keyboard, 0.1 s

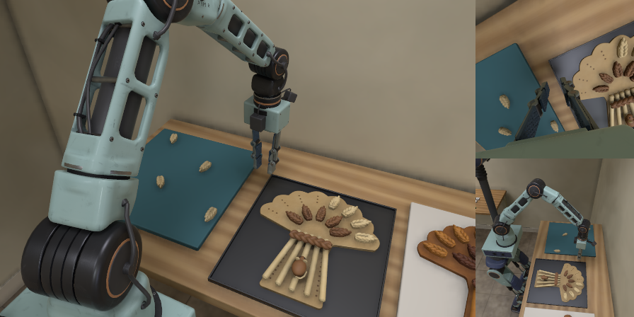R 65 585 757, 0 100 1, 83 0 -56, 30. Base. Camera 674, -1 60 80, 100 1 0

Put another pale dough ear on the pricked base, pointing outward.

> a23 f2 w10
